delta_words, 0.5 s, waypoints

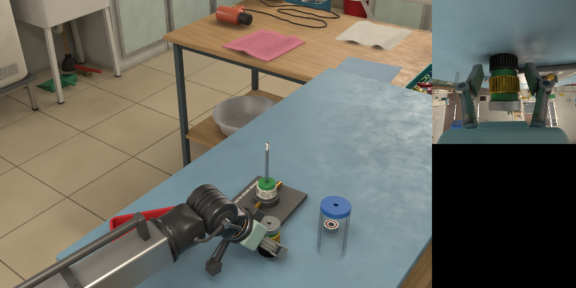R 78 763 806, 47 76 44, -68 0 74, 66. Base. Camera 788, -2 54 84, 100 4 0

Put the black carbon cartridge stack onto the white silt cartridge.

R right 2 down 6 away 2 close 30 B500500500
